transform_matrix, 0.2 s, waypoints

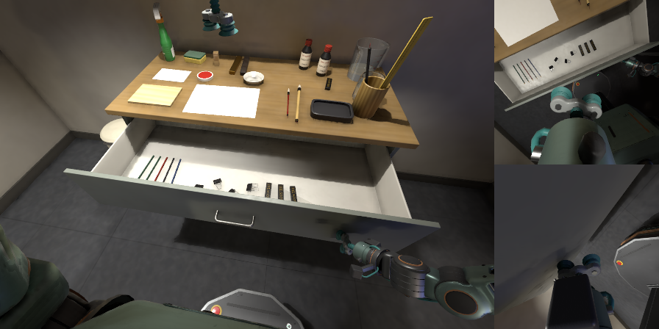R 391 -240 64, 56 49 -67, -51 -43 -74, 40. L 522 128 582, 2 -12 -99, -61 -79 8, 40. Camera 126 13 717, 62 10 -78, 17 -99 0
right matrix: 0.655 -0.511 0.557 0.391 -0.756 -0.432 0.492 -0.240 -0.010 -0.743 -0.669 0.064; gripper: 0.040
left matrix: 0.793 -0.609 0.017 0.522 -0.603 -0.789 -0.118 0.128 0.085 0.084 -0.993 0.582; gripper: 0.040

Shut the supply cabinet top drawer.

right matrix: 0.649 -0.513 0.562 0.421 -0.761 -0.430 0.486 -0.235 -0.008 -0.743 -0.669 0.064
left matrix: 0.793 -0.609 0.017 0.521 -0.603 -0.789 -0.119 0.128 0.086 0.084 -0.993 0.582
